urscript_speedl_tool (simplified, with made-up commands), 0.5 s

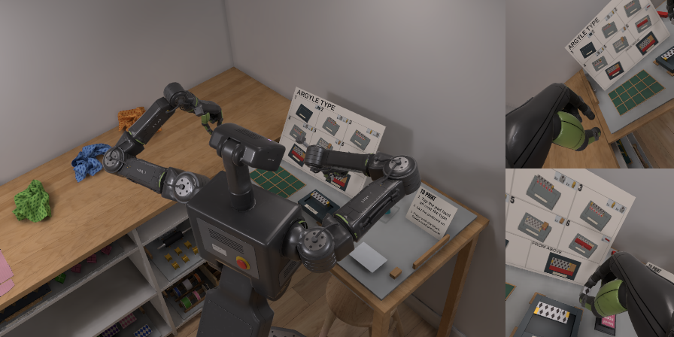R 141 1265 1308, -10 98 18, 84 -1 55, 1, tips 15 35 124, 16 58 125, 7 44 65, -10 41 57, -22 41 52. L -259 1122 1444, 1 100 0, -79 1 -62, 5, tips 15 -32 124, 16 -62 126, 6 -43 74, -10 -40 66, -21 -39 60. Base. Camera 1438, -7 67 73, 99 11 0

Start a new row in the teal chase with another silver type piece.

right: speedl(in_tool([0.063, -0.116, 0.158, 0.04, 0.00, -0.14]), a=5)
right: rq_move(254)
right: set_thumb([0.000, 0.000, 0.000])
right: set_index([0.000, 0.000, 0.000])
right: set_middle([0.000, 0.000, 0.000])
right: set_ring([0.000, 0.000, 0.000])
right: set_little([0.000, 0.000, 0.000])
left: speedl(in_tool([-0.001, 0.000, 0.000, 0.00, 0.00, 0.00]), a=5)
left: rq_move(242)
left: set_thumb([0.000, 0.000, 0.000])
left: set_index([0.000, 0.000, 0.000])
left: set_middle([0.000, 0.000, 0.000])
left: set_ring([0.000, 0.000, 0.000])
left: set_little([0.000, 0.000, 0.000])
set_base([0.000, 0.000, 0.000])
